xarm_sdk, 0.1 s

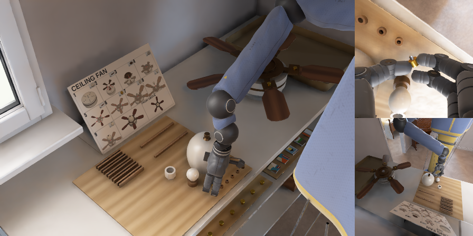R 485 165 839, 8 13 -99, -68 73 5, 3, tips 0 -15 158, 15 14 161, -15 7 158. Base. Camera -251 747 1996, 64 -39 -66, -54 -84 -3
arm.set_servo_cartesian([484.8, 164.6, 838.6, 177.3, 8.4, -137.3])
arm.set_gripper_position(15)
arm.move_thumb(0.0, -14.9, 158.3)
arm.move_index(15.2, 13.7, 160.7)
arm.move_middle(-15.2, 6.9, 157.9)
base.move(0.0, 0.0, 0.0)

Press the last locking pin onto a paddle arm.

arm.set_servo_cartesian([487.5, 140.0, 846.3, 172.7, 18.3, -139.9])
arm.set_gripper_position(0)
arm.move_thumb(0.0, -11.3, 156.6)
arm.move_index(15.2, 7.7, 158.0)
arm.move_middle(-15.2, 7.1, 157.7)
base.move(0.0, 0.1, 0.0)
